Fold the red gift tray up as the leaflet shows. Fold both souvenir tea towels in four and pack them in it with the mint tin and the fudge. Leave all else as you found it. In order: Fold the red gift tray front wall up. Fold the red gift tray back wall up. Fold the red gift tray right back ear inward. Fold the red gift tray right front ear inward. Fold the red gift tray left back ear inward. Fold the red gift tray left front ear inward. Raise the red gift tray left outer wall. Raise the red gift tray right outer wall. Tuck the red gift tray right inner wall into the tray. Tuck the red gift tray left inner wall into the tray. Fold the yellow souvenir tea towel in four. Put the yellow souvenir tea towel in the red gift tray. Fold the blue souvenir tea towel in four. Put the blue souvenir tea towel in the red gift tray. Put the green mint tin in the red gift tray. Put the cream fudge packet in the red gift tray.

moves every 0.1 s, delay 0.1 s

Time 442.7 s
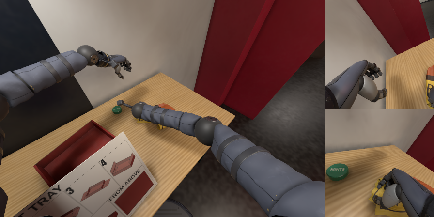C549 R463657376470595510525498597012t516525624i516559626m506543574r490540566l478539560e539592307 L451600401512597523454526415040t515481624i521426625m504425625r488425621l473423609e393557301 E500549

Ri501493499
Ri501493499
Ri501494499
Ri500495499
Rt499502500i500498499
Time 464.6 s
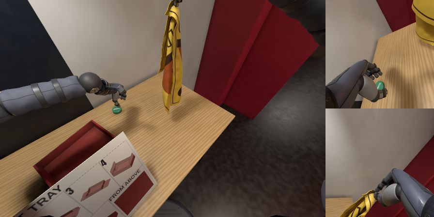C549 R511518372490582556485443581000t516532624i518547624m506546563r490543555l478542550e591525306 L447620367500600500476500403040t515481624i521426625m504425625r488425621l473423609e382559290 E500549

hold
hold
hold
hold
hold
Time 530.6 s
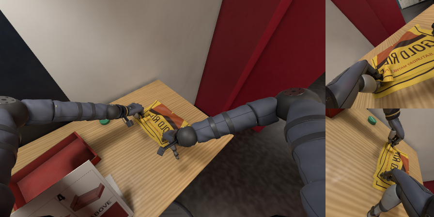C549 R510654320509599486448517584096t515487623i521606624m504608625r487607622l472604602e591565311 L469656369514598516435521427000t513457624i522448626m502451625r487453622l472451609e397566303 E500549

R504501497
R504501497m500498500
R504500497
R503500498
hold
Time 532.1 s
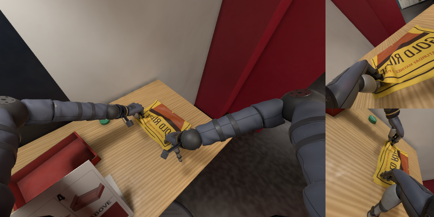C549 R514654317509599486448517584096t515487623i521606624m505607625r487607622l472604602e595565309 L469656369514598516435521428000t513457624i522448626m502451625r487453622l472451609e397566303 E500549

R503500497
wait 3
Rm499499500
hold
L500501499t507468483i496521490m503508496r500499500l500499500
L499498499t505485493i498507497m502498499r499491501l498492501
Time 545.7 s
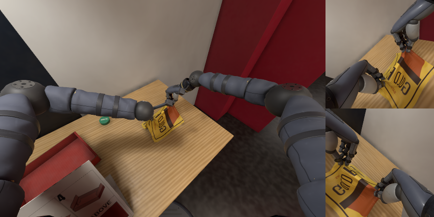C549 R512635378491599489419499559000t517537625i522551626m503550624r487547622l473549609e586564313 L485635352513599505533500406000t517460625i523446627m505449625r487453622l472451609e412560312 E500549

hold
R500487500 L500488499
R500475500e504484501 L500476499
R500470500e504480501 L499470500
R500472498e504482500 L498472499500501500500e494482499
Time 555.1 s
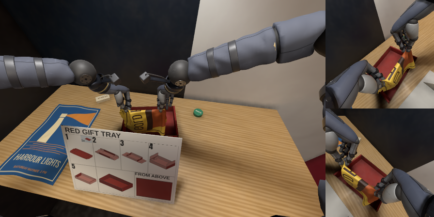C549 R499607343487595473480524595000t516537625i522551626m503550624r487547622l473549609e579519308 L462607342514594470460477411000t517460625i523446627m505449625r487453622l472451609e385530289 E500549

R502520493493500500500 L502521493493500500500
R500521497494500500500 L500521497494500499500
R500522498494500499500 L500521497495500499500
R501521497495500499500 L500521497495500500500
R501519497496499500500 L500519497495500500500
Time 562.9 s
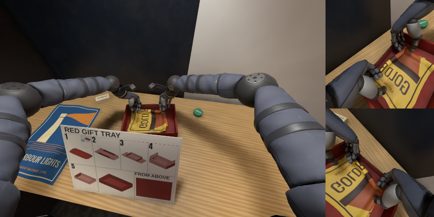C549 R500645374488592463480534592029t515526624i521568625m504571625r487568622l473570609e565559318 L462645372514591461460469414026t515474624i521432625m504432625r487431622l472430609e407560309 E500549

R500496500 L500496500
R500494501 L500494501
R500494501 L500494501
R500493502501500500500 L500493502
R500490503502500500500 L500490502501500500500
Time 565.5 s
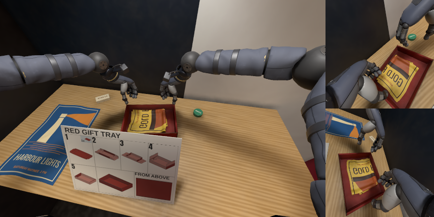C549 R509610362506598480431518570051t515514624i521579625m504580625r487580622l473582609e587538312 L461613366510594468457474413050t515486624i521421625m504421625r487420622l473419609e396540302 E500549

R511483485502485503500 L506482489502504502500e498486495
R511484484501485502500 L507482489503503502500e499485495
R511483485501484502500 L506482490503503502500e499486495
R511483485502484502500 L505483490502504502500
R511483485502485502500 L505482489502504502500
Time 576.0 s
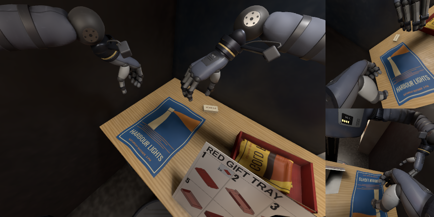C549 R531575331500600500405500470051t515514624i521579625m504580625r487580622l473582609e614531292 L472577345490598486441483422050t515486624i521421625m504421625r487420622l473419609e394518291 E500549

Re495477494
Re494479495
hold
hold
hold
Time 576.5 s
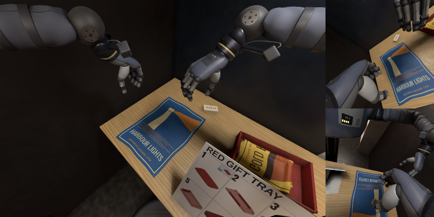C549 R531575331500600500405500470051t515514624i521579625m504580625r487580622l473582609e612521290 L472577345490598486441483422050t515486624i521421625m504421625r487420622l473419609e394517291 E500549

R500503500 L501502501
R498515500499497500500 L502514508501501498500
R497529500497494499500e496519514 L503528515501501496500
R496536502497493499500e493522517 L504535519501501495500
R495537503497493499500e492518515 L505535521502502494500
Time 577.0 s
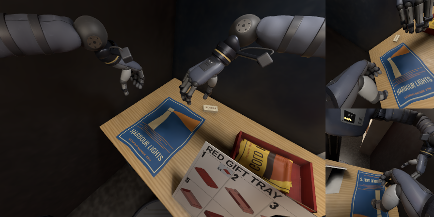C549 R531581331501600498406500466051t515514624i521579625m504580625r487580622l473582609e611525293 L473583348492599487439485422050t515486624i521421625m504421625r487420622l473419609e394521294 E500549

R496537501497493499500e490516515 L505535519502502494500
R496536500497493499500e489517515 L504534517502501495500
R496536500497493499500e488518515 L504534518502502495500
R496536500497493499500e488519514 L505534519502502495500
R496536501497493500500e486518514 L505535519502501495500
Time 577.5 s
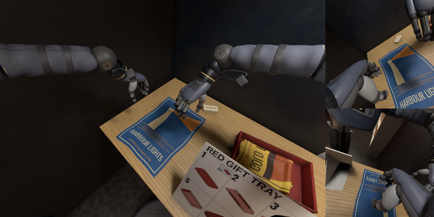C549 R529601332503600493411499454051t515514624i521579625m504580625r487580622l473582609e605535301 L476602359502599490436493424050t515486624i521421625m504421625r487420622l473419609e396533300 E500549

R496536501497493500500 L505534519502501494500
R496536501497493499500 L505534518502502494500
R496533500498493499500 L504532517502502495500
R497520500 L502520511
R499507500500499500500
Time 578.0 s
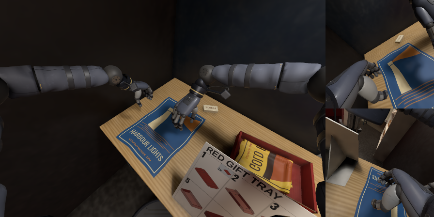C549 R526622332506599487419497442051t515514624i521579625m504580625r487580622l473582609e597547308 L479622369512599492433502426050t515486624i521421625m504421625r487420622l473419609e400549306 E500549

R501500499500500500500 L501499499
hold
R500502499 L500502500
R498518500500498500500e494508504 L500518502e504506502
R497536499500496500500e488516507 L502536503e509516506
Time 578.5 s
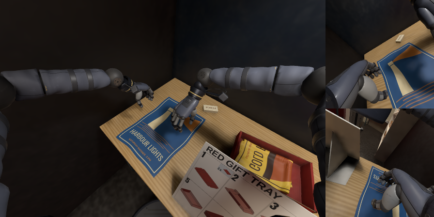C549 R526623332506599487419497441051t515514624i521579625m504580625r487580622l473582609e597548309 L479623370512599493433503426050t515486624i521421625m504421625r487420622l473419609e400549306 E500549

R498544498500495500500e487523507 L503545503e511524506
R498544497500495500500e488525505 L503544503e511526505
R497544496500496500500e486526505 L502544502e512527504
R497541496500496500500e486525504 L502541502e513526503
R498528498 L501528501
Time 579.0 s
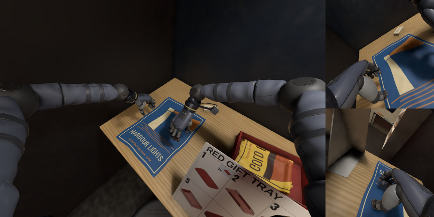C549 R525645330507599487424497435051t515514624i521579625m504580625r487580622l473582609e590559312 L480645371512599492433502426050t515486624i521421625m504421625r487420622l473419609e406561309 E500549

R500514500501499500500 L501514501
R501507500 L500507500
R500506499 L500506499
R500506500 L500506500
R500506501 L500507500
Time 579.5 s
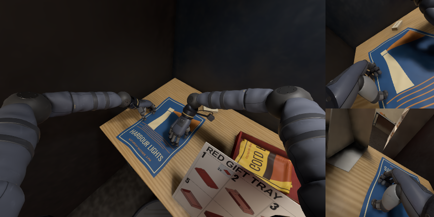C549 R525654330507599488426497433051t515514624i521579625m504580625r487580622l473582609e587566312 L480654371512599493433503426050t515486624i521421625m504421625r487420622l473419609e409568309 E500549

R500507500 L500507500
R500506499 L500506500
R500504499
R500502500t500501500
hold
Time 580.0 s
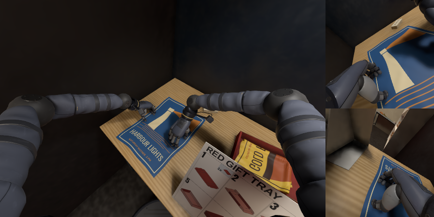C549 R525657330507599488425497433051t515513624i521579625m504579625r487580622l473582609e586568312 L481657372512599493433503426050t515486624i521421625m504421625r487420622l473419609e410570309 E500549

hold
Rt500506500i500495500m500496500r500495500l500496500 Lt500493500i500505500m500505500r500505500l500503500
Rt500505500
Rt500505500i500495500r500495500 Lr500505500l500504500
Rt500504500i500495500m500496500r500495500l500496500 Lt500495500i500504500m500505500r500505500l500504500
Rt500504500i500495500m500496500r500495500 Lt500496500i500504500m500505500r500505500
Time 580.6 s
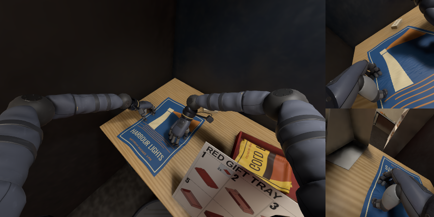C549 R525657330507599488426498433044t515516624i521574625m504576625r487575622l473578609e586568312 L481657372512599493433502426041t515481624i521425625m504425625r487425622l473422609e410570309 E500549

Rt500504500m500496500r500495500l500496500 Lt500496500i500504500r500505500l500504500
Rt499504500i500496500m500496500r500495500l500496500 Lt500496500i500504500m500505500r500505500l500504500
Rt499505500i500496500m500496500r500495500l500496500 Lt500495500i500504500m500505500r500505500l500504500
Ri500496500m500496500r500495500l500496500 Li500504500r500505500l500504500
Rt500505500i500495500m500496501r500495500l500496500 Lt499495500i500504500m500505500r500505500l500504500
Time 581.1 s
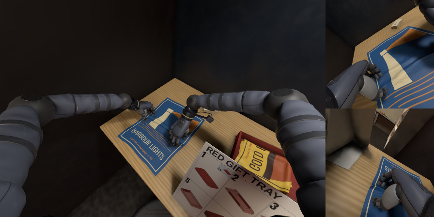C549 R525657330507599488426498433035t515520624i521568625m504571625r487568622l472572609e586568312 L481657372512599493433503426032t516478625i521431625m504432625r487432622l473428609e410570309 E500549

Rt500505500i500496500m500496501r500495500l500495500 Lt499495500i500504500m500505500r500505500l500505500
Rt500505500i500495500m500496500r500494500l500495500 Lt499494500i500504500m500505500r500505500l500505500
Rt500505500i500495500m500495500r500494500l500494500 Lt500494500i500505500m500505500r500505500l500505500
Rt500505500i500495500m500495500r500494500l500494500 Lt500493499i500505500m500505500r500505500l500506500
Rt500506500i500495500m500496500r500494500l500494500 Lt500494499i500505500m500505500r500505500l500506500
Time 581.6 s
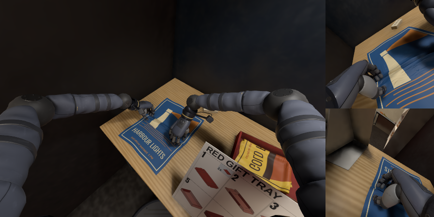C549 R525657330507599488426497433023t515525625i521561625m504565625r487560622l472565610e586568312 L481657372512599493433503426020t515472625i521436625m504438625r487440622l473435610e410570309 E500549

Rt500506500i500495500m500496500r500494500l500494500 Lt499494500i500505500m500505500r500505500l500506500
Rt499506500i500495500m500496500r500494500l500494500 Li500505500m500505500r500505500l500506500
Rt499506500i500495500m500496501r500494500l500494500 Lt499496500i500505500m499505500r500506500l500506500
Rt500506500i500495500m500496501r500494499l500494500 L499503500t500494500i500506500m499505500r500506500l500506500
Rt500507499i500494499m500496500l501494500 Lt500493500i500506500m500505500r500506500l500506500
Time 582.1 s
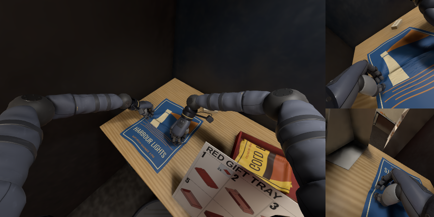C549 R525657330507599488426498433009t515532625i521554626m504558625r487551622l472556610e586568312 L481657372512599493433503426007t515466625i521443626m504445625r487447622l472444610e410570309 E500549

Rt500507500i500494499m500495500l501495500 Li500506500m500505500l500506500
Rt500507500m500495500 Lt499492499i500507498
Rt500502499m500495500 Lt499491499m500501499
Ri500498500m500494500 Lt500483494i500509497m501505497
Rm500494499 Lt502469486i499513494m501509495
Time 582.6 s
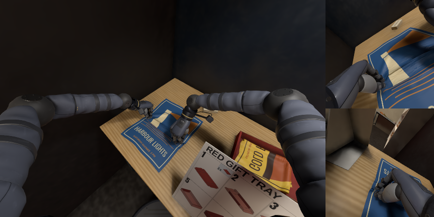C549 R524657330507599488426497433001t515535626i521550626m504553626r487548622l473549610e586568313 L481657372512599493433503426000t516463626i521452625m504448626r487453622l472451610e410570310 E500549

Rt502519495i499493497m500497498 Lt504460479i498517492m501513494
Rt503532488i498486494m500495496
Rt505542481i498480491m501492495
hold
Li498518491
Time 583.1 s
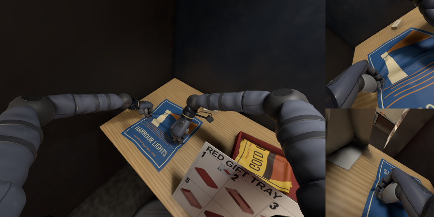C549 R524657330507599488426497433000t514538625i519550625m504552626r487547621l473549610e586568313 L481657372512599493433503426000t514459625i521453625m503449626r487453622l472452610e410570310 E500549

Rt506539480i499479490
Rm500489494
hold
hold
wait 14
R501501500 L498501500
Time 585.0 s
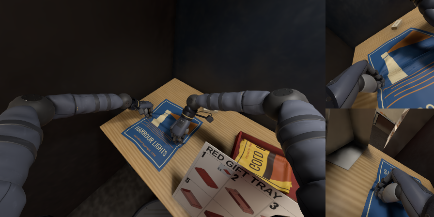C549 R524657331507599488426497433000t515538625i522550626m503552626r487547621l473549610e586568313 L481657372512599493433503426000t514459625i521452625m503449626r487453622l472452610e410570310 E500549

R501498500 L498498500
R501495499 L498496501
R501493499 L499493501
R501489499 L499488500
R501485500e503488501 L499485500
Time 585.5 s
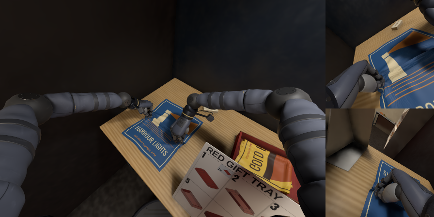C549 R525654330507599488426497433000t515538625i522550626m503552626r487547621l473549610e587566312 L481654371512599493433503426000t514458625i521452625m502448626r487453622l472452610e409569309 E500549

R500483500 L500484500e497487501
R500484499 L500483501e497487501
R500484499 L500483500e497488500
R500485499 L499485499e497490500
R500490500 L499490500
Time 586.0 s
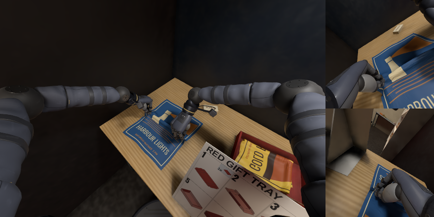C549 R524646330507599488426497433000t515538625i522550626m503552626r487547621l473549610e589561312 L481646371512599493433503426000t514458625i521452625m502448626r487453622l472452610e407563309 E500549

hold
L500500501
hold
hold
hold
R500487499 L500487500
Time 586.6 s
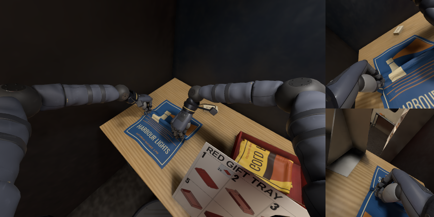C549 R524644330507599488426497433000t515538625i522550626m503552626r487547621l473549610e589559312 L481644371512599493433502426000t514458625i521452625m502448626r487453622l472452610e406561309 E500549

R500475500 L500474500
R501469500 L500468500
R501470499 L499469499
R500469500e505480497 L500469500e494482497
R500470500e503480498 L500469501e496480497
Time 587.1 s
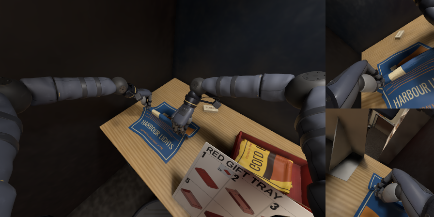C549 R525632330507599488426497433000t515538625i522550626m503552626r487547621l473549610e592553311 L481632371512599493433503426000t514458625i521452625m502448626r487453622l472452610e404554308 E500549

R500470499e504483497 L499469500
R499470499e505485496 L499469499
R496470495498500501500e503486497 L496469495498500501500
R492472490497500502500e503489497 L492471491497500502500
R490471488496500503500e503490497 L489471489497500503500
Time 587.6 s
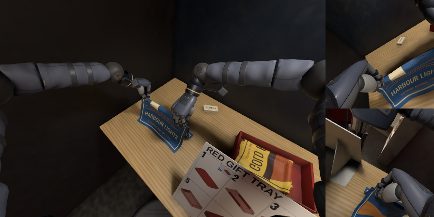C549 R524616329507599487426496433000t515538625i522550626m503552626r487547621l473549610e594543309 L480616370511599492433501426000t514458625i521452625m502448626r487453622l472452610e401545306 E500549

R489473487496500503500e504495497 L488472487496500503500
R486481484497500503500e503504499 L486480484496500503500
R483491480497500502500 L483489481497500503500
R482494479497500502500 L480494479497500503500
R481494479497500503500 L480495479497500502500
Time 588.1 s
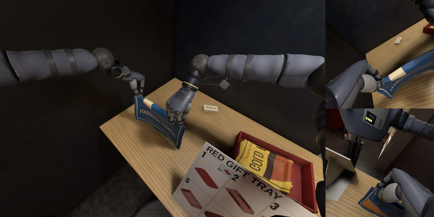C549 R516604321502598482426489433000t515538625i522550626m503552626r487547621l473549610e595542308 L473604362506599486433494426000t514458625i521452625m502448626r487453622l472452610e394537300 E500549

R481495478497500503500 L480495479497500502500
R481495478497500502500 L480495478497500503500
R481495478497500502500e496508503 L481494478497500503500
R482495480497501503500e496509503 L482495480
R489497488e497505502 L488497488498500502500
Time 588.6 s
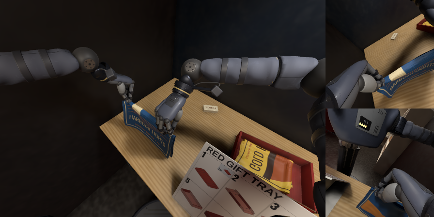C549 R506601309498597477427482434000t515538625i522550626m503552626r487547621l473549610e593544310 L462601351502598481434487426000t514458625i521452625m502448626r487453622l472452610e385535291 E500549

L496499496
R501501499500500500500 L500500500
hold
hold
hold
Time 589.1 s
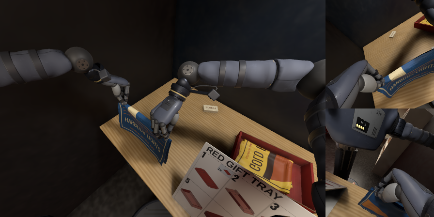C549 R503600306496597475427480435000t515538625i522550626m503552626r487547621l473549610e593545310 L459600347500598480434485426000t514458625i521452625m502448626r487453622l472452610e383535288 E500549

hold
hold
hold
hold
hold
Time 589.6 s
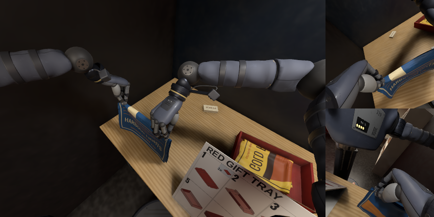C549 R503600306496597475427480435000t515538625i522550626m503552626r487547621l473549610e593545310 L459600347500598479434485426000t514458625i521452625m502448626r487453622l472452610e383535289 E500549

hold
R500500500
hold
hold
hold
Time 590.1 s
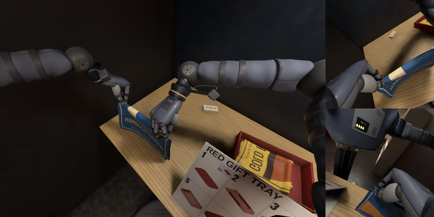C549 R503600306496597475427480435000t515538625i522550626m503552626r487547621l473549610e593545310 L459600348500598479434485426000t514458625i521452625m502448626r487453622l472452610e383535289 E500549

hold
hold
hold
hold
hold
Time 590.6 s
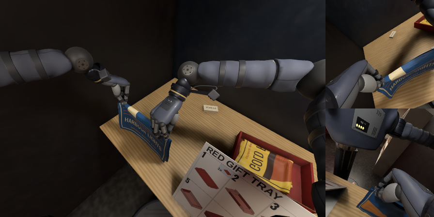C549 R503600306496597475427480435000t515538625i522550626m503552626r487547621l473549610e593545310 L459600348500598480434485426000t514458625i521452625m502448626r487453622l472452610e383535289 E500549

hold
hold
hold
hold
hold
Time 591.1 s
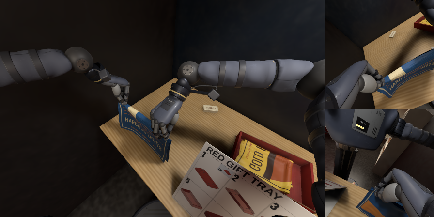C549 R503600306496597475427480435000t515538625i522550626m503552626r487547621l473549610e593545310 L459600348500598480434485426000t514458625i521452625m502448626r487453622l472452610e383535289 E500549

hold
hold
hold
hold
hold
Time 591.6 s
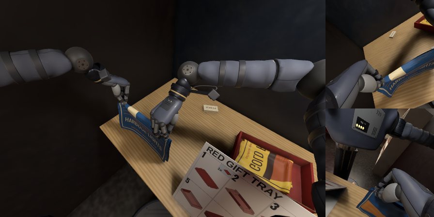C549 R503600306496597475427480435000t515538625i522550626m503552626r487547621l473549610e593545310 L459600348500598480434485426000t514458625i521452625m502448626r487453622l472452610e383535289 E500549

hold
hold
hold
hold
hold
R501509500 L500509500
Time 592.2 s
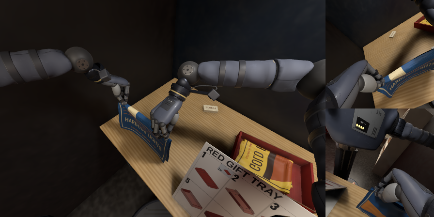C549 R503600306496597475427480435000t515538625i522550626m503552626r487547621l473549610e593545310 L459600348500598480434485426000t514458625i521452625m502448626r487453622l472452610e383535289 E500549

R501518500 L501518501
R501522501 L501523501
R502522502 L501521502e503506505
R505518505 L504517505e507502508
R509512509 L509512510
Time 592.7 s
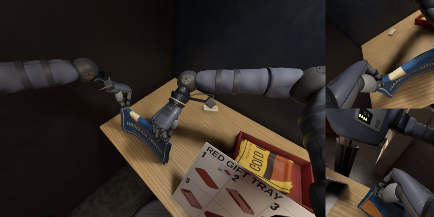C549 R504610307496597475427480435000t515538625i522550626m503552626r487547621l473549610e593551311 L460610349500598479434485426000t514458625i521452625m502448626r487453622l472452610e385538291 E500549

R512510511 L511510512
R512510512e502503499 L511509512
R512508513 L511507513
R512506513 L511506514
R512506513 L512505514
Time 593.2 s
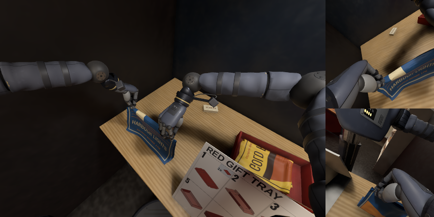C549 R510615313496597475427480435000t515538625i522550626m503552626r487547621l473549610e594553310 L466615355500598479434485426000t514458625i521452625m502448626r487453622l472452610e390540297 E500549

R513505513 L513505514
R513505514 L513505514
R513507514 L512506513
R513511513 L511511513501500499500
R512515513e498504501 L512515514
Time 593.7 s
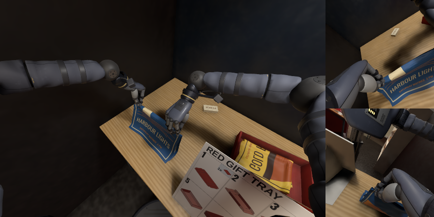C549 R516618321496597475427480435000t515538625i522550626m503552626r487547621l473549610e596555309 L472618362500598479434485426000t514458625i521452625m502448626r487453622l472452610e398543304 E500549

R513517514501500499500 L512517514
R513517514 L513517515501500500500
R513517513 L513517515
R512516513 L512516513501500499500e517509509
R508510508 L507509508e510504505
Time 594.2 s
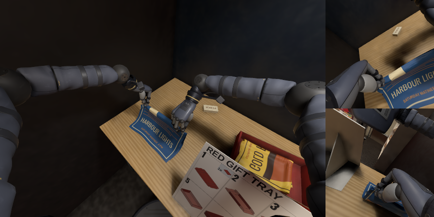C549 R523627329496597476427481435000t515538625i522550626m503552626r487547621l473549610e595559309 L480627370501598480434486427000t514458625i521452625m502448626r487453622l472452610e407550310 E500549

L501503503501500500500e502503501
R500500499501500499500
R499500499
L500499500
hold
